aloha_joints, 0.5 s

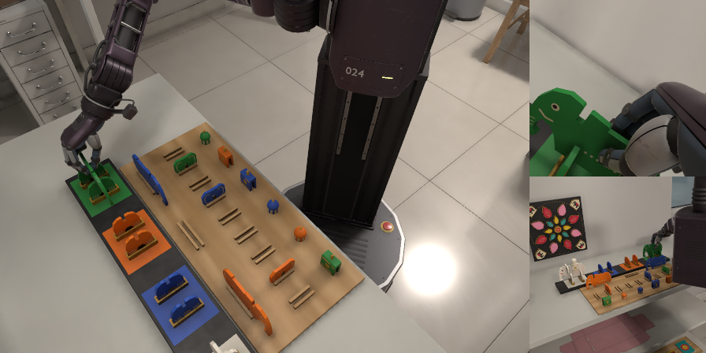R joints 69 104 -96 107 39 -28 77, 379 -525 879, 22 4 -97, 81 -57 16, 4, tips 13 30 104, 20 47 105, 6 47 106, -9 36 47, -19 35 42. Torso joints 632. Base. Camera 791 -7 1536, -59 -19 -79, -29 96 -1
[1.200, 1.820, -1.681, 1.862, 0.688, -0.482, 1.339, 0.05, 0.013, 0.030, 0.104, 0.020, 0.047, 0.105, 0.006, 0.047, 0.106, -0.009, 0.036, 0.047, -0.019, 0.035, 0.042, 0.632, 0.000, 0.000, 0.000]

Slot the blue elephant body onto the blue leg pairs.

[1.242, 1.916, -1.586, 2.067, 0.826, -0.682, 1.223, 0.31, 0.012, 0.021, 0.104, 0.020, 0.058, 0.105, 0.005, 0.058, 0.106, -0.009, 0.034, 0.052, -0.018, 0.033, 0.046, 0.632, 0.000, 0.000, 0.000]
